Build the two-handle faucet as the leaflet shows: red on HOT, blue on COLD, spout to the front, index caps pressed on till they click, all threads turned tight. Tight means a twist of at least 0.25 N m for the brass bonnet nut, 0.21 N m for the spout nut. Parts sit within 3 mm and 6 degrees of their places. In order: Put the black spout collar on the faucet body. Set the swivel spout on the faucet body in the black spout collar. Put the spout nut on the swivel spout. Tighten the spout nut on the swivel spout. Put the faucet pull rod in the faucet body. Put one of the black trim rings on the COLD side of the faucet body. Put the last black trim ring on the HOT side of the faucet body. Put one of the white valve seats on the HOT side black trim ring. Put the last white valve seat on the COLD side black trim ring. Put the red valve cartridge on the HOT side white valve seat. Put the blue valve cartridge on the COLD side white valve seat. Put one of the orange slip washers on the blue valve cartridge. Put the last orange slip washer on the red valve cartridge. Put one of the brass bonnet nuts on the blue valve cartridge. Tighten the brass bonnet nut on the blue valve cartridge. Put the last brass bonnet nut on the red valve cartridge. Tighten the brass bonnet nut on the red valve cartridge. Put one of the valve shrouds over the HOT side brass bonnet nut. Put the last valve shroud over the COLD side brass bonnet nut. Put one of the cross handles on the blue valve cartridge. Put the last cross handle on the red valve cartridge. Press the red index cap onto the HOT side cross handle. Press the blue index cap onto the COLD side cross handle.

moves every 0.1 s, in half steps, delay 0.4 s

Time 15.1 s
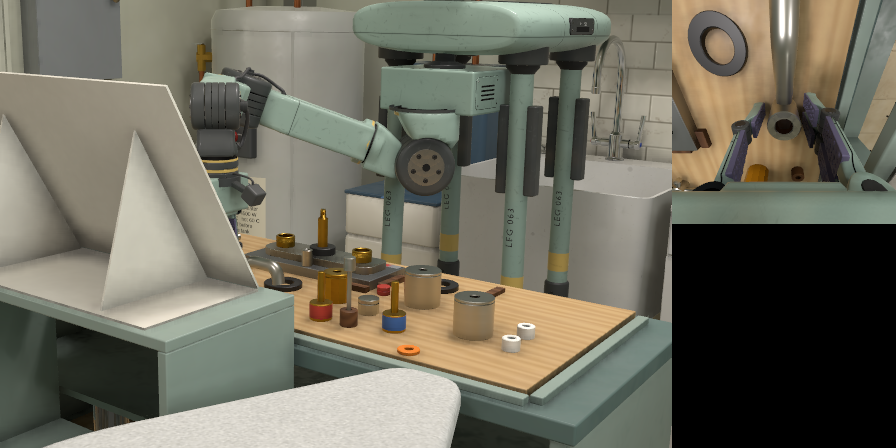C514 R458601583500600500439500420047e459544673

hold
hold
hold
R500476500
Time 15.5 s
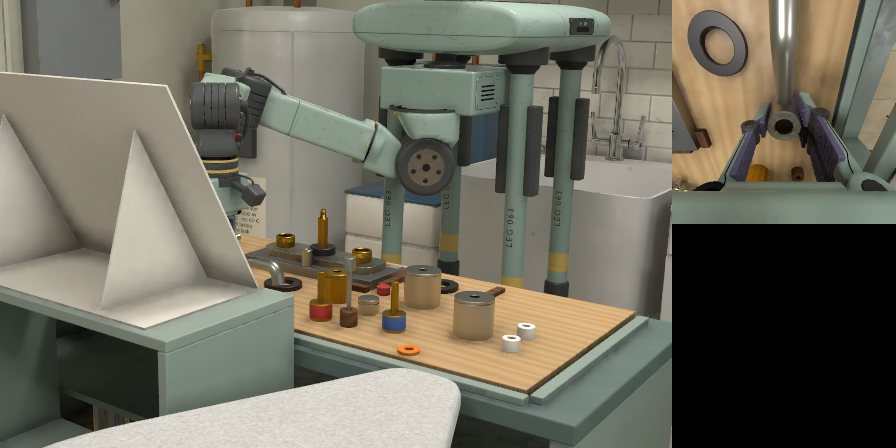C514 R458601583500600500439500420032e459544673

R500452500
R502434499
R502428499500498500500
R507428505500482500500
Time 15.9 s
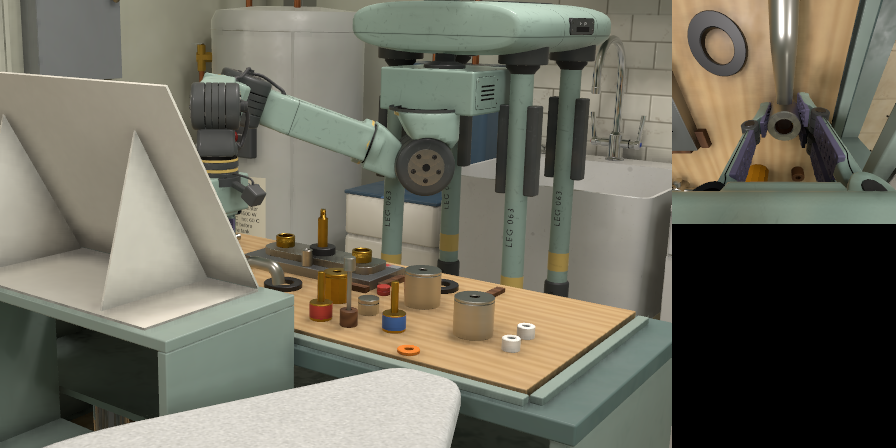C514 R457599583500600500439501421032e459543673

R513428510500462500500
R528432519500446500500
R541440529500436500500
R553454537500430500500
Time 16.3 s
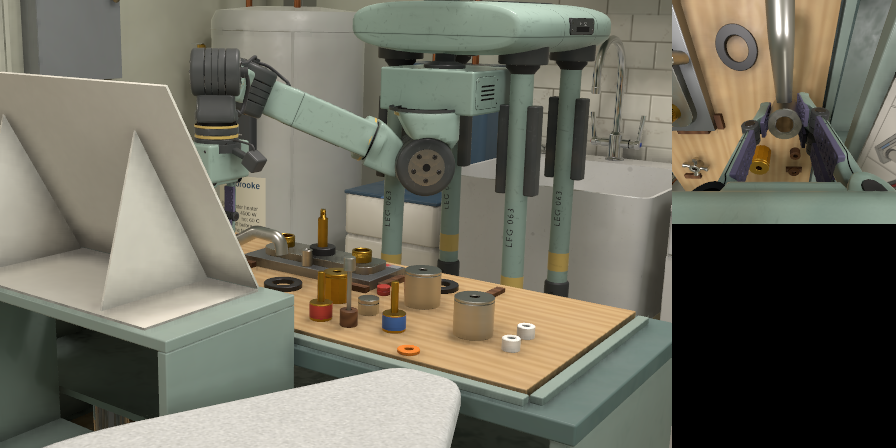C514 R458585584500600500444500417032e462538673

R560470542500430497500
R566484547502430499500
R567494548502430499500
R567500548502430499500
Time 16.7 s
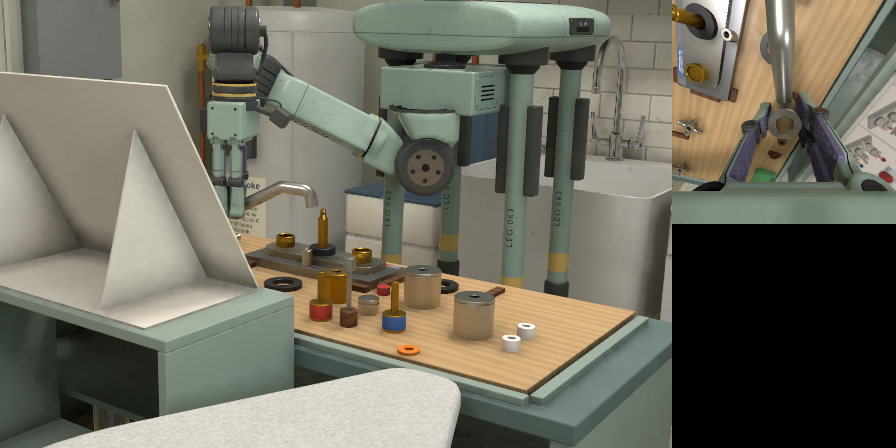C514 R466572589499600500486499401032e463535677

R570500549502428496500
R569500547503430497500e490522513
R568504546502432499500e497506518
R554512538502448499500e503492523
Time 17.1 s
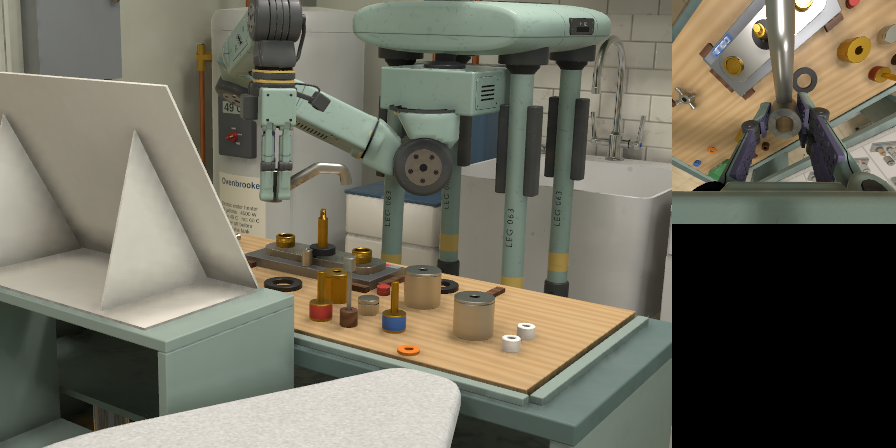C514 R479570598499600499532500405032e461536682

R536518525503468497500e501498517
R517514512e499504506
R505506503500496497500e498504501
hold
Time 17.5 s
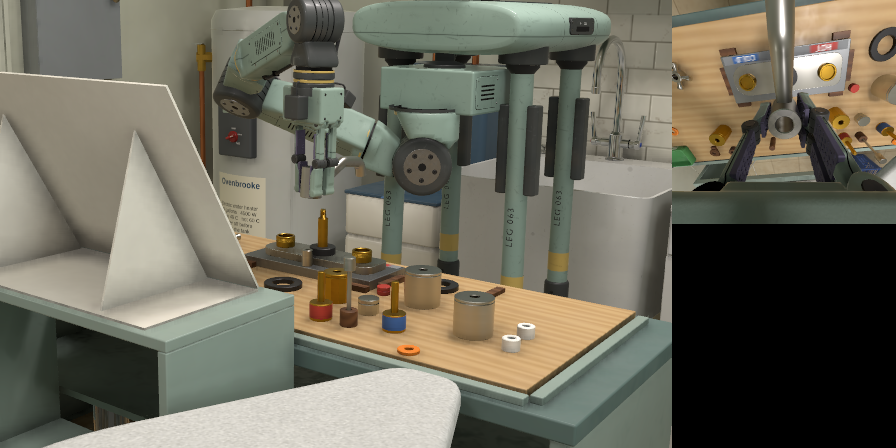C514 R494571609499600499577501436032e460539687

hold
hold
hold
R500498500502500499500
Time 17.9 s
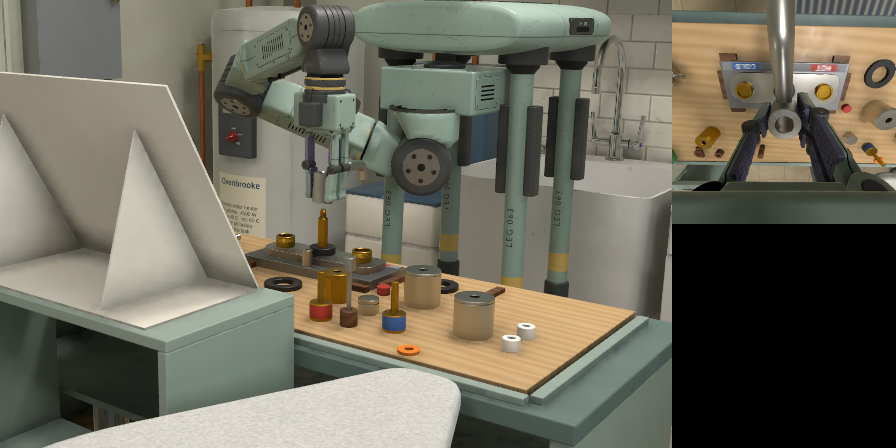C514 R496573610500600500581500441032e460540688

hold
hold
R501500502
R501500502504502499500
R500500500507504497500
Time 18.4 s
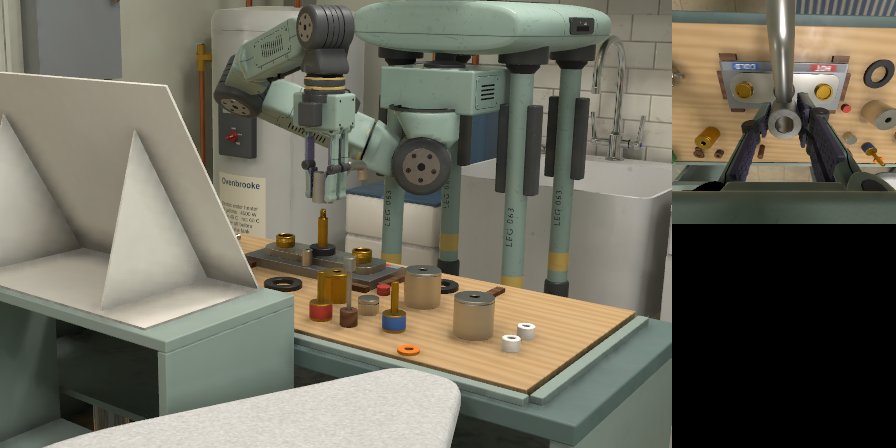C514 R496573610500600500581500441032e460540688

R499502498508504494500
R500502500508502494500
R500504500
R500508500
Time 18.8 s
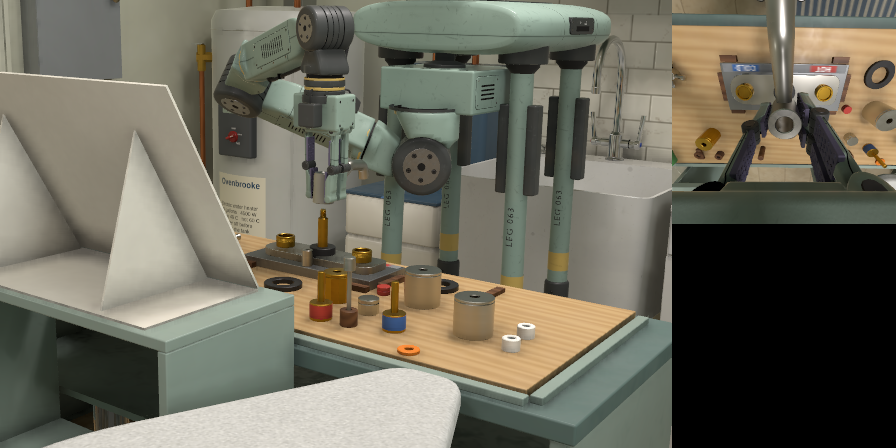C514 R496573610501600502580500440032e460540687

R501512502
R501510502
R500510500
R500510500
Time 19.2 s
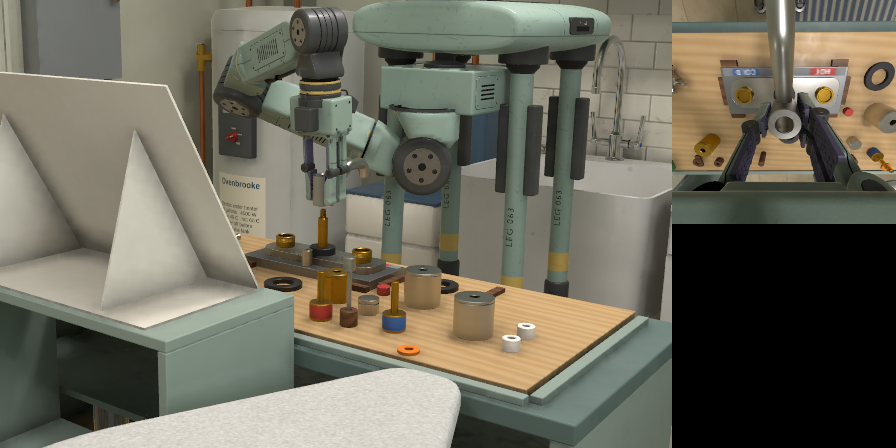C514 R496575610504600506579500439032e459540686

R500510500
R500510500
R500510500502500499500
R500510500
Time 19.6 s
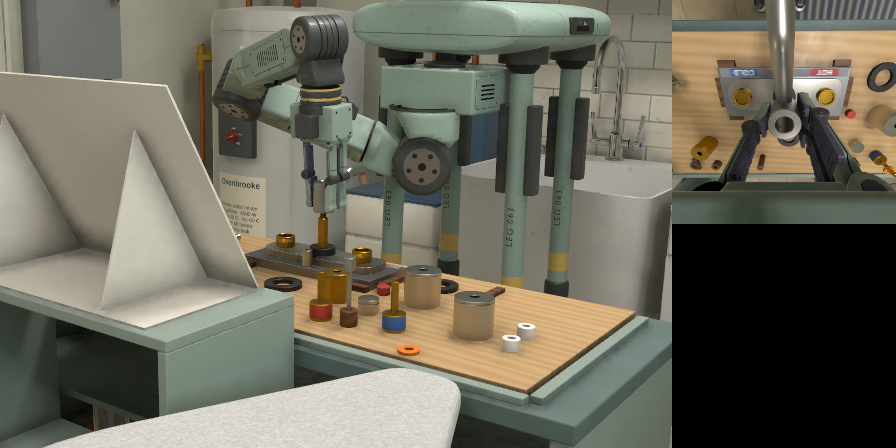C514 R496577610504600506579500439032e459542686

R500510500
R500510500
R500510500
R500510500
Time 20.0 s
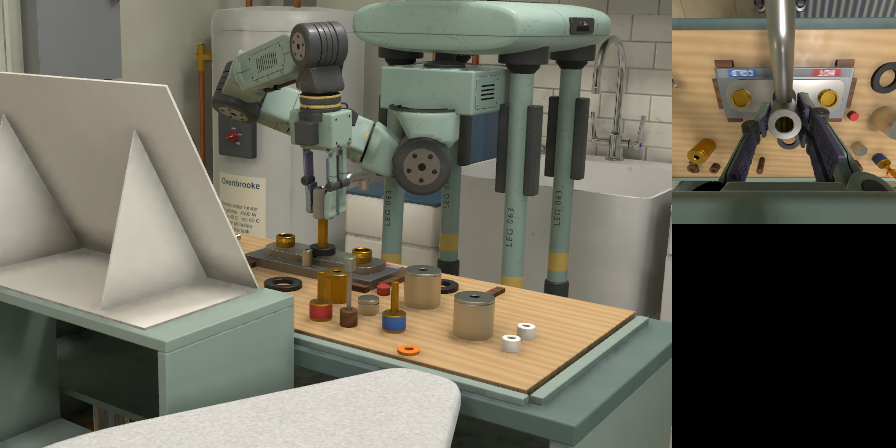C514 R496580610504600506579500439032e458543686

R500510500
R500510500
R500510500
R500510500
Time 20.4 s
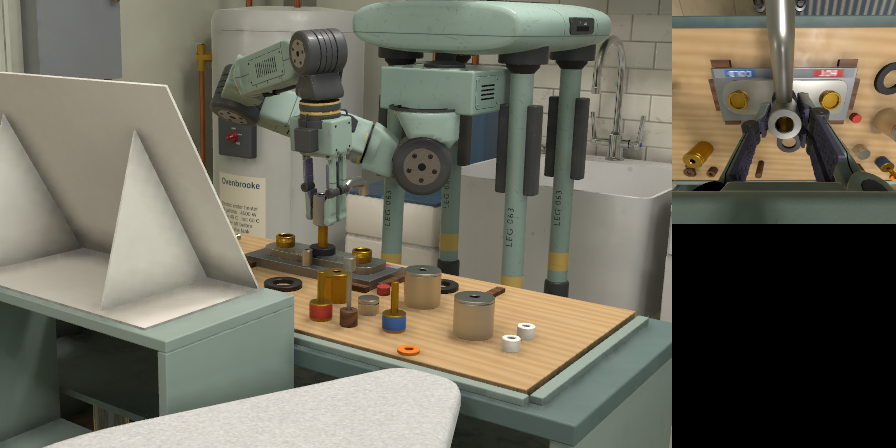C514 R496582610504600506579500439032e458544686

R501510502
R501510502
R500508500
R500510500
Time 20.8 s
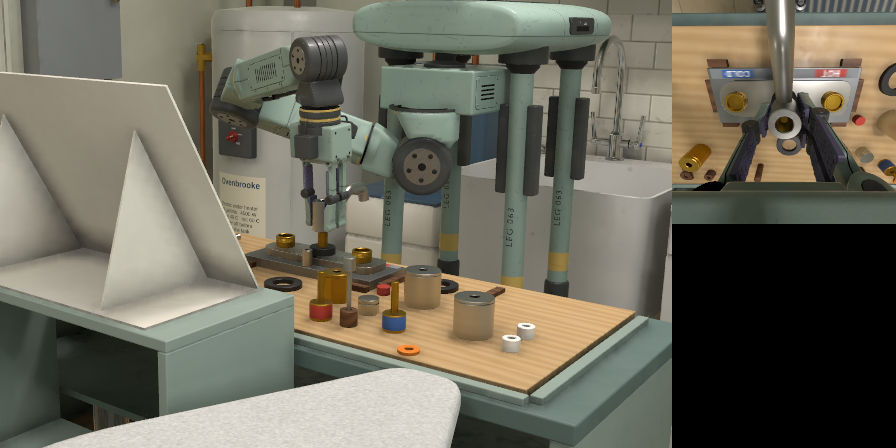C514 R496585610504600506579500439032e458546686

R500510500
R500510500
R500510500
R500510500
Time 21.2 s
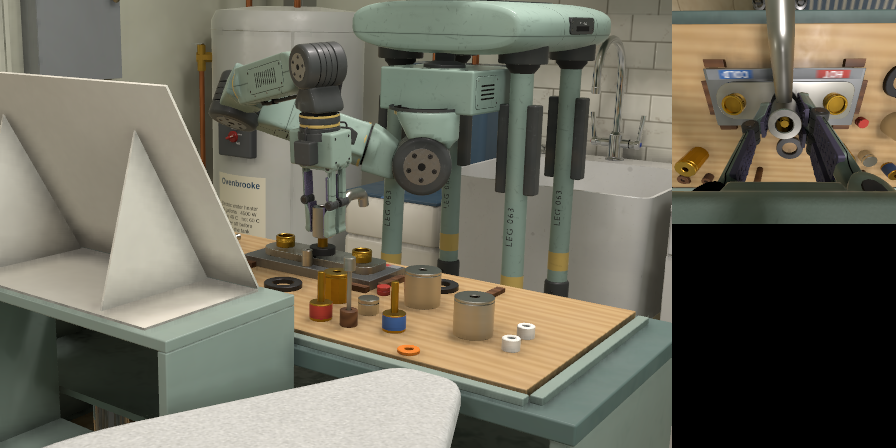C514 R496587610504600506579500439032e457547687

R500508500
R500506500
R500504500e501496504
hold
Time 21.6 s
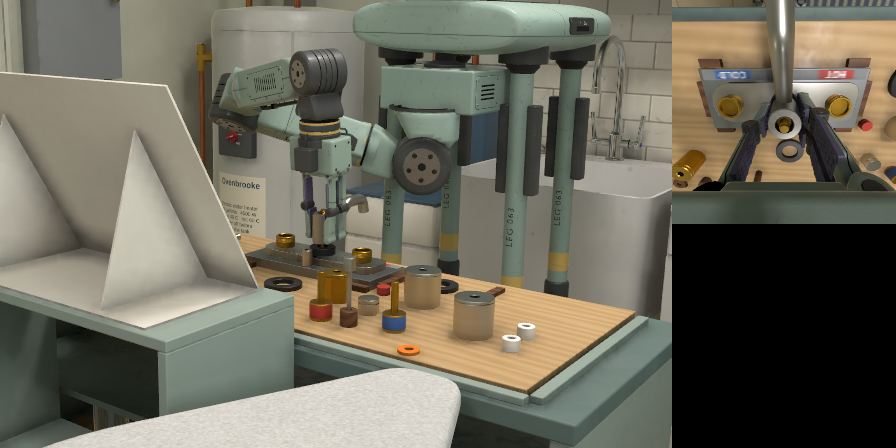C514 R496590610504600506579500439032e457548687

hold
R500498500
hold
hold
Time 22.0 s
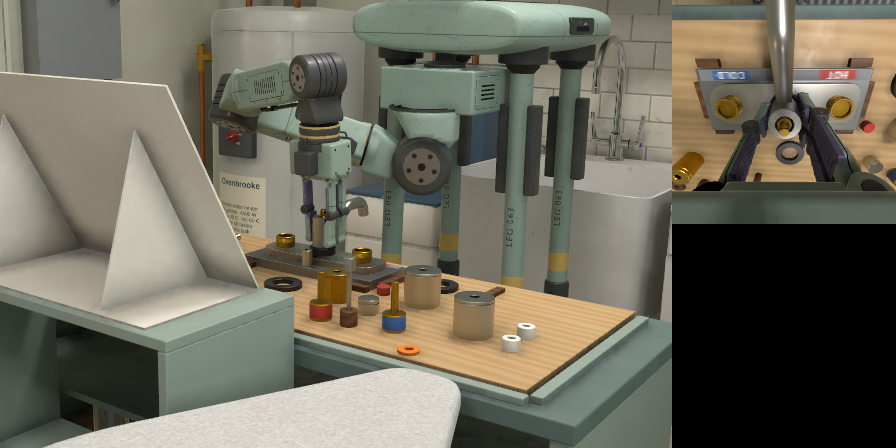C514 R496591610504600506579500439032e457548687

hold
hold
R500500500500500500510
hold
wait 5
